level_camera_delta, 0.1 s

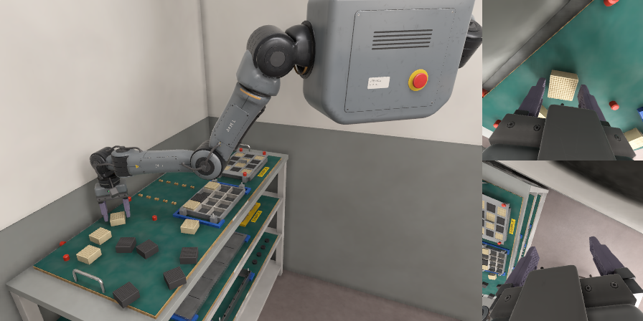R 389 257 1376, 0 100 0, 98 0 18, 94. L -446 614 923, 0 100 0, 95 0 31, 61. Base. Camera 656, -1 41 91, 100 3 0

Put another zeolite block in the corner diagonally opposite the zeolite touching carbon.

R500500500 L500500500500500500479 B500500500
